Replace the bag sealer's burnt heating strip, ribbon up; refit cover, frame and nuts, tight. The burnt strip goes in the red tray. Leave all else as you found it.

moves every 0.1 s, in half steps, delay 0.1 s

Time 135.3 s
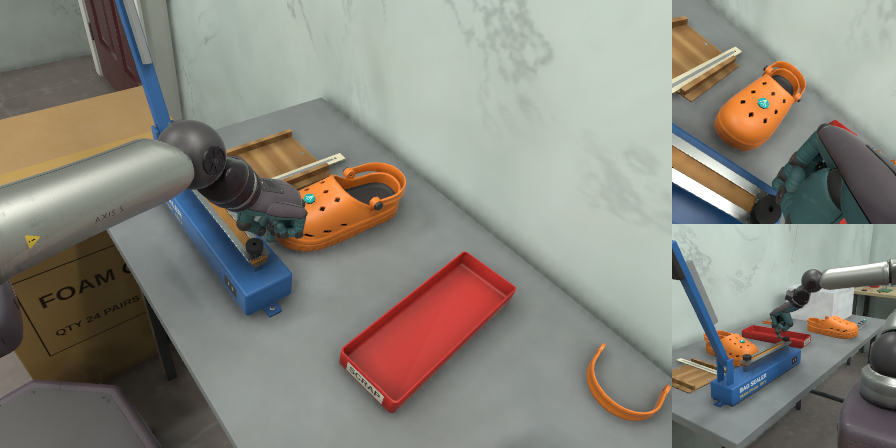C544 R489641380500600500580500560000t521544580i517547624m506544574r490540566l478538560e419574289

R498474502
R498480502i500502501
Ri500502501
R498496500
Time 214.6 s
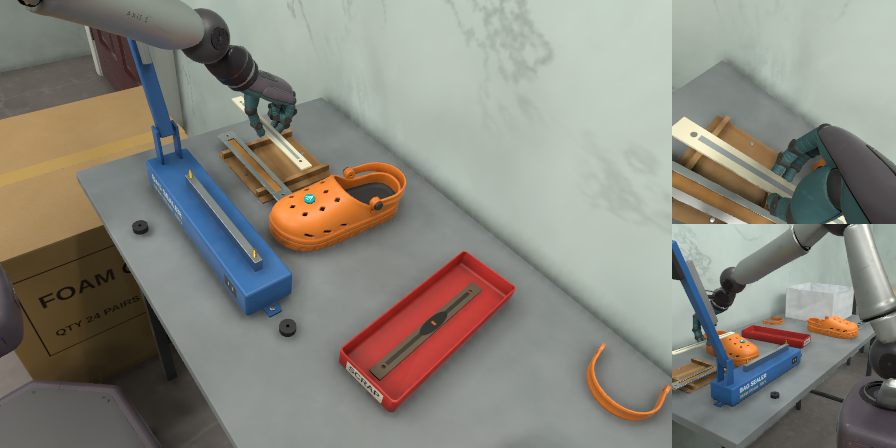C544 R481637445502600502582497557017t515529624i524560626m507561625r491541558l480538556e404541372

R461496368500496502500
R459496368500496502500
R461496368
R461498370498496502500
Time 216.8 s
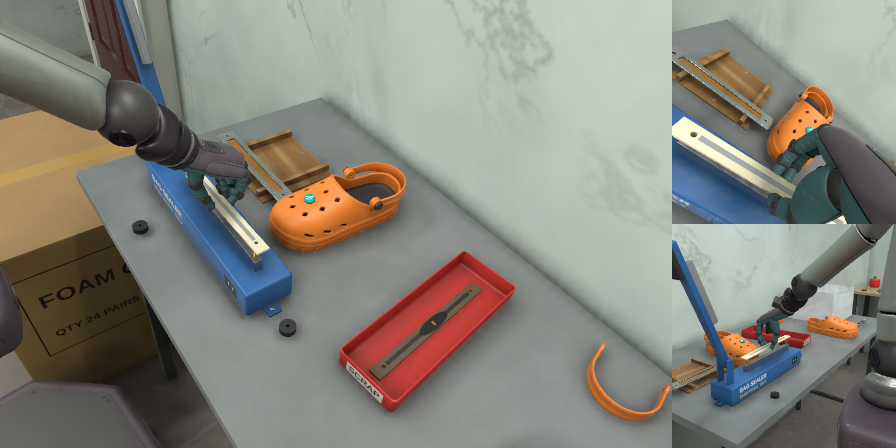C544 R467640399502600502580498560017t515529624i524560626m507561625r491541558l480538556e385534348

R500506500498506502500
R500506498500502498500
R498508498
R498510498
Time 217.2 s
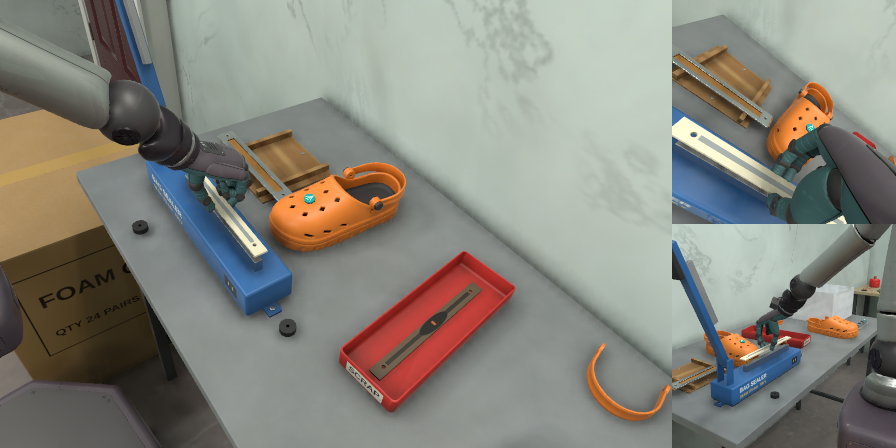C544 R467641399501600501581498558017t515529624i524560626m507561625r491541558l480538556e385534349

R498508498
hold
hold
hold
R500496500
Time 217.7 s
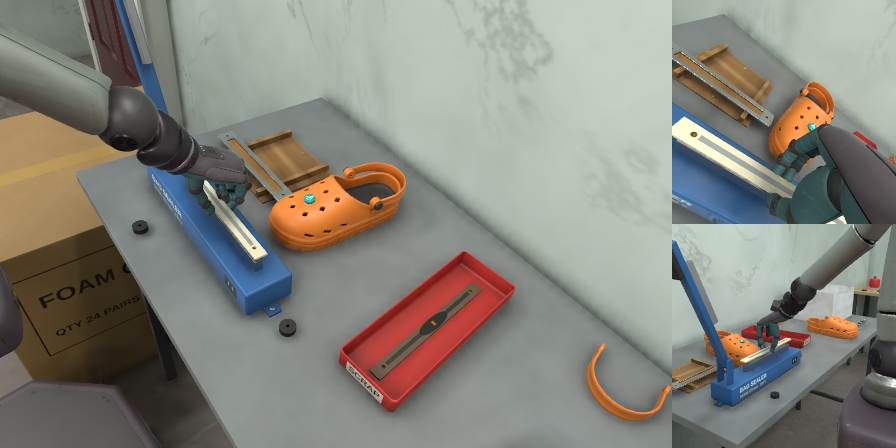C544 R467643399502600501581498558017t515529624i524560626m507561625r491541558l480538556e386534348

R500492500
R500488500
R498488498
hold
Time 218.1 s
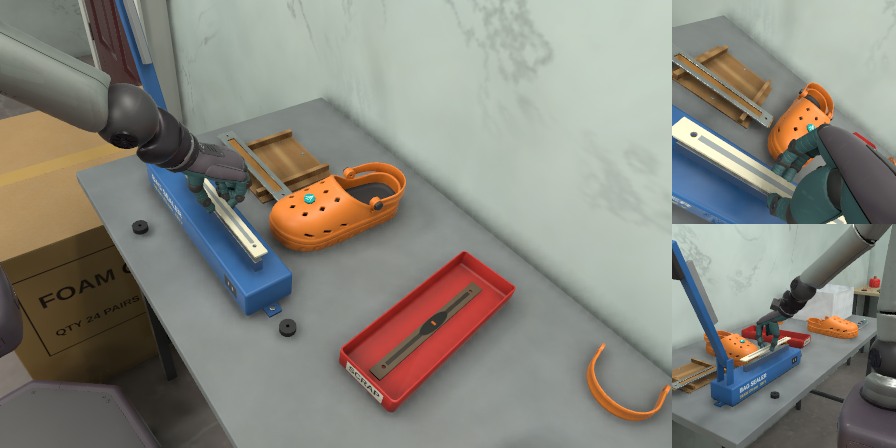C544 R467641399502600501581498558017t515529624i524560626m507561625r491541558l480538556e386534349

hold
R500498498
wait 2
R500500498500500502500
R502502498499500506500
R500504498501500504500
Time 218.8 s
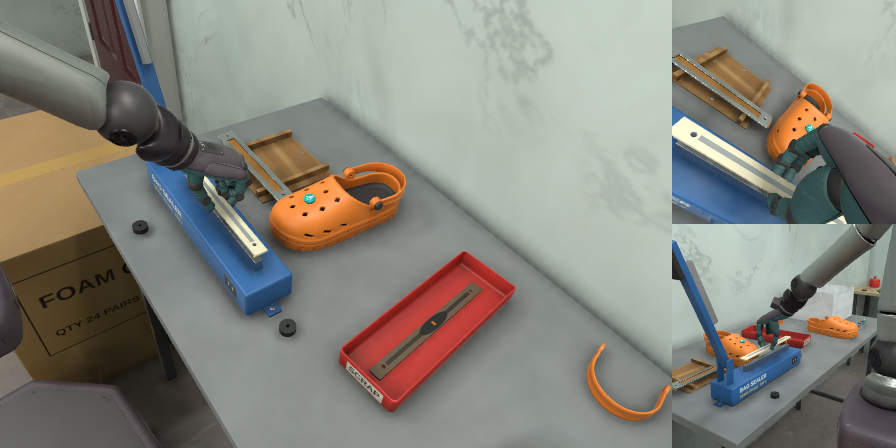C544 R467641399502600501581498558017t515529624i524560626m507561625r491541558l480538556e385534349

R500504498502500500500
R498508498
R498510500
hold
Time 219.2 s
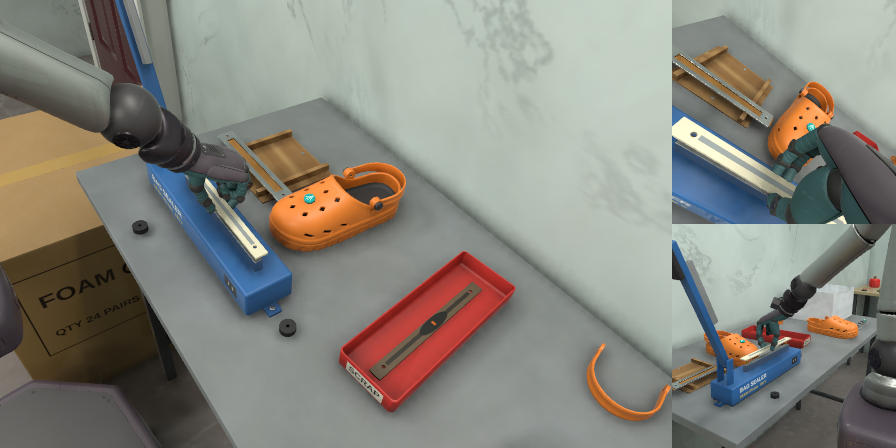C544 R467642399500600502581499558017t515529624i524560626m507561625r491541558l480538556e386534348

R500504500
hold
hold
hold
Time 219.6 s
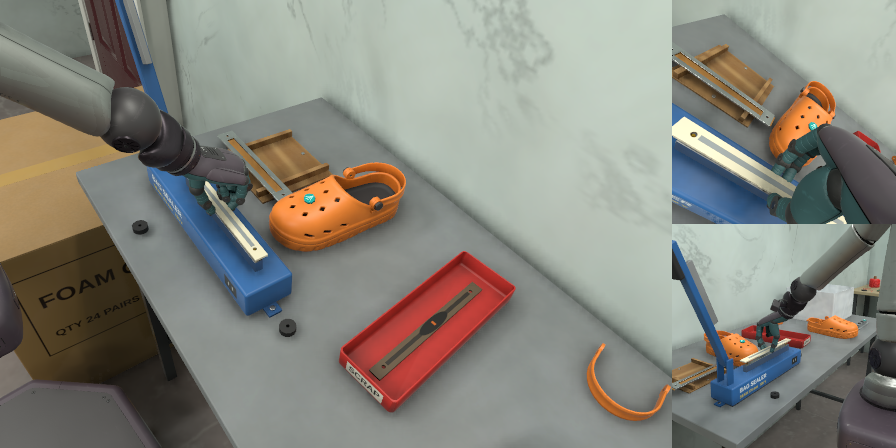C544 R467643399501600502581499558017t515529624i524560626m507561625r491541558l480538556e387534348

R498504500
R498508500
R498514500
R500514498
R500514498
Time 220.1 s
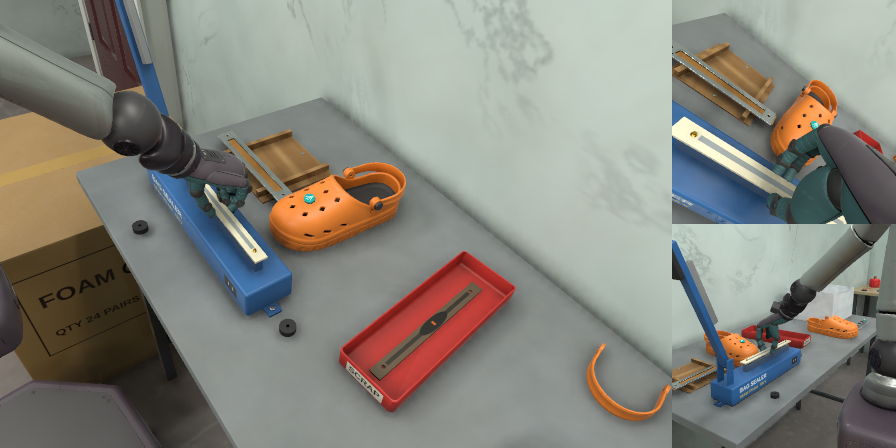C544 R467645399500600502581499558017t515529624i524560626m507561625r491541558l480538556e388534348

R500512498
hold
hold
hold
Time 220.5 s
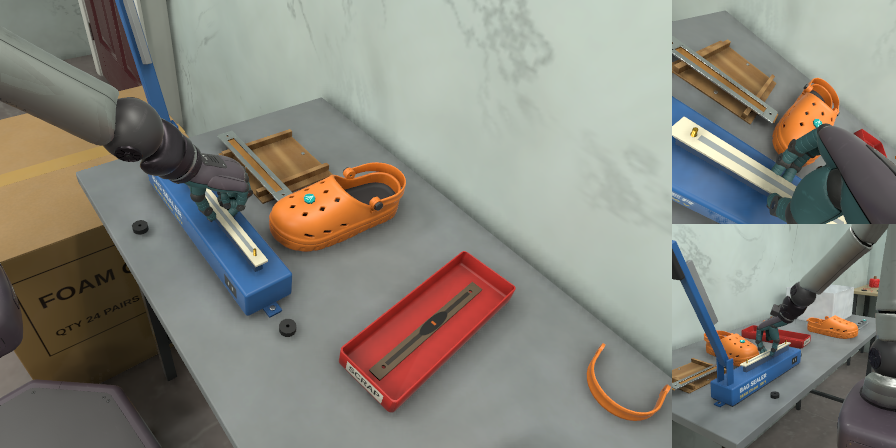C544 R467646399501600502581498558017t515529624i524560625m507561625r491541558l480538556e391534348

Rt501511497i499494498m500495498l500499501
Rt500499500i500499500m500499500l500500501
Rt500498500i500502500m500502500l500501500
Rt500496500i500504500m500505500l500501499
Rt500491500i500514500m500512500r500500502l500500501
Rt500488500i500516500m500514500r500499504
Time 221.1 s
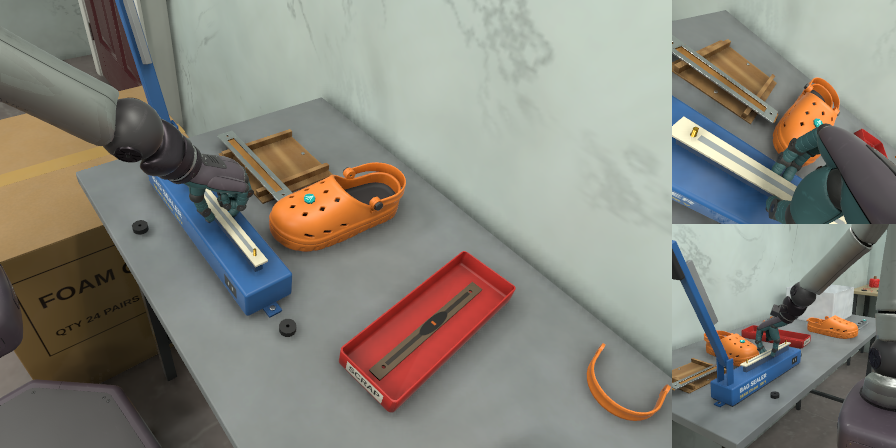C544 R467647399500600502581499558024t515525624i524563626m507564625r491541558l479539556e391534348

Rt500493500i500511500l500500503
Rr500498503
Rr500500502
Rr500500502l500501501
R500490500
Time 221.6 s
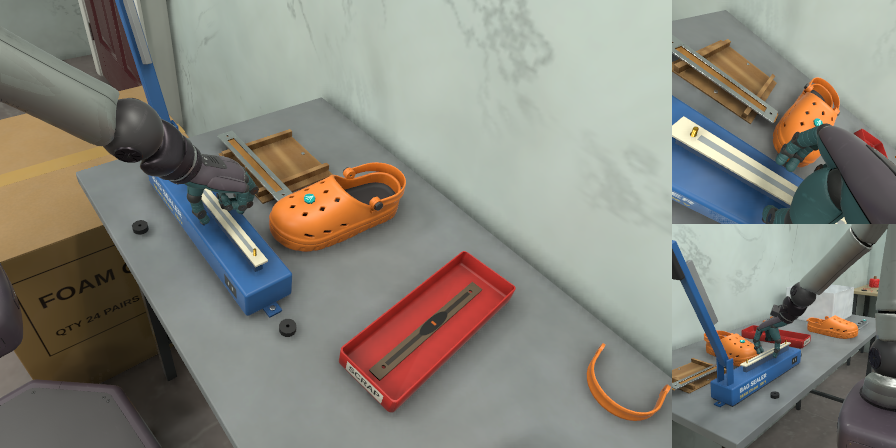C544 R467647399500600502581499558046t515516624i524577626m507577625r491539562l478538559e391534348

R499474504m499500500r499500502
R502460525
R506456560r500500502
R511464593500498500500r500501501
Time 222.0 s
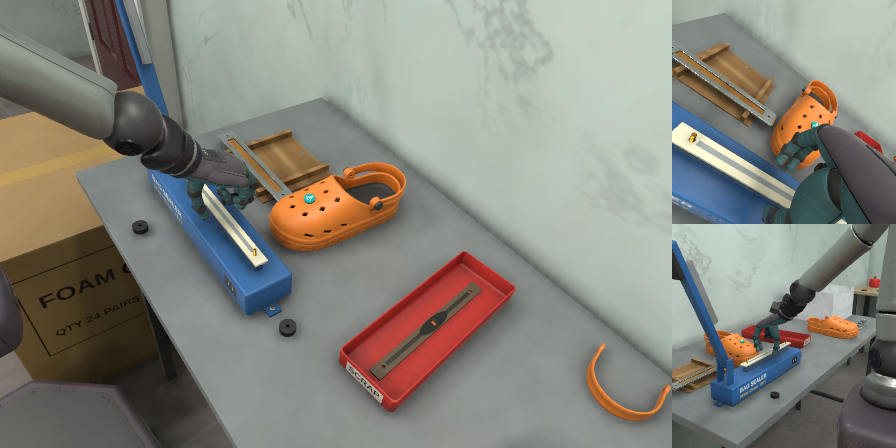C544 R467643400501600502581498558046t515516624i524577626m506577625r490539565l478539559e388534349

R515478616r500501501
R516490624
R515496628500498498500
R515502628
